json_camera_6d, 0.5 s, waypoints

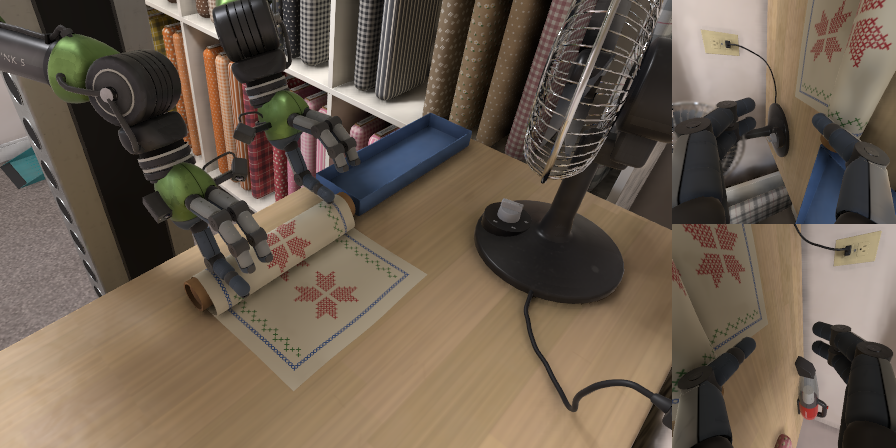R -101 52 534, 63 75 -21, 32 -50 -81, 62, tips 0 -41 145, 12 39 147, -12 39 147. L -2 -65 658, 64 74 -22, -32 51 80, 63, tips 0 41 145, 12 -39 147, -12 -39 146. Base. Camera 482, 4 -76 -65
{"right": {"position": [-0.101, 0.052, 0.534], "rotation": [0.705, -0.442, 0.555, 0.324, -0.495, -0.806], "gripper": 0.062, "thumb": [0.000, -0.041, 0.145], "index": [0.012, 0.039, 0.147], "middle": [-0.012, 0.039, 0.147]}, "left": {"position": [-0.002, -0.065, 0.658], "rotation": [-0.704, 0.441, -0.557, -0.318, 0.506, 0.802], "gripper": 0.063, "thumb": [0.000, 0.041, 0.145], "index": [0.012, -0.039, 0.147], "middle": [-0.012, -0.039, 0.146]}, "base": [0.000, 0.000, 0.000]}

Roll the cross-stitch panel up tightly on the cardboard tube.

{"right": {"position": [-0.099, 0.046, 0.528], "rotation": [0.704, -0.441, 0.556, 0.319, -0.503, -0.803], "gripper": 0.063, "thumb": [0.000, -0.041, 0.146], "index": [0.012, 0.040, 0.147], "middle": [-0.012, 0.040, 0.147]}, "left": {"position": [0.007, -0.051, 0.659], "rotation": [-0.704, 0.441, -0.557, -0.318, 0.506, 0.802], "gripper": 0.062, "thumb": [0.000, 0.041, 0.145], "index": [0.012, -0.040, 0.146], "middle": [-0.012, -0.039, 0.146]}, "base": [0.000, 0.000, 0.000]}
